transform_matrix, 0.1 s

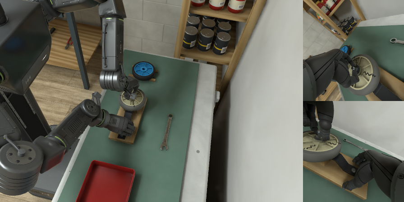R 455 -53 47, 1 37 -93, 100 0 1, 65, tips 12 0 104, 17 78 106, 3 78 105, -11 79 102, -24 80 90. L 464 59 99, 0 0 -100, -29 -96 0, 4, tips 13 -27 90, 16 -49 93, 5 -38 53, -9 -35 47, -18 -35 42. Base. Camera 636 -547 886, -9 60 -79, 98 21 5
right matrix: 0.000 1.000 0.010 0.455 0.929 -0.004 0.371 -0.053 0.371 0.009 -0.929 0.047; gripper: 0.065; thumb: 0.012 0.000 0.104; index: 0.017 0.078 0.106; middle: 0.003 0.078 0.105; ring: -0.011 0.079 0.102; little: -0.024 0.080 0.090
left matrix: 0.956 -0.293 0.000 0.464 -0.293 -0.956 -0.005 0.059 0.001 0.004 -1.000 0.099; gripper: 0.004; thumb: 0.013 -0.027 0.090; index: 0.016 -0.049 0.093; middle: 0.005 -0.038 0.053; ring: -0.009 -0.035 0.047; little: -0.018 -0.035 0.042
base: 0.000 0.000 0.000

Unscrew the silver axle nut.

right matrix: 0.011 1.000 -0.010 0.454 0.927 -0.007 0.376 -0.053 0.376 -0.014 -0.927 0.041; index: 0.017 0.078 0.105; middle: 0.003 0.077 0.105; ring: -0.014 0.074 0.103
left matrix: 0.824 -0.567 -0.002 0.466 -0.567 -0.824 -0.004 0.059 0.000 0.005 -1.000 0.098; gripper: 0.007; thumb: 0.013 -0.024 0.090; index: 0.015 -0.052 0.093; middle: 0.005 -0.037 0.053
